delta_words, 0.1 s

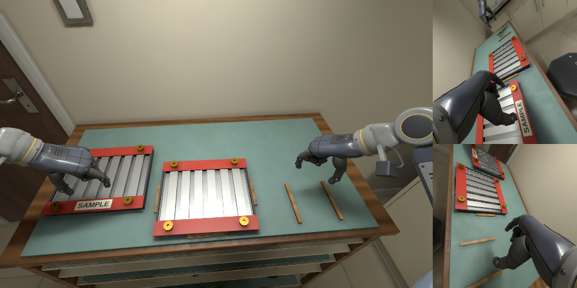R 260 452 329, 0 100 0, -83 0 56, 47, tips 15 4 124, 15 89 125, 6 43 74, -9 40 66, -22 39 60. L -317 451 282, 1 100 0, -97 1 -24, 47, tips 15 -4 123, 15 -89 124, 7 -43 74, -10 -40 66, -22 -39 60. Base. Camera 1456, 0 72 69, 100 0 0

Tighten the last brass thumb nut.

done
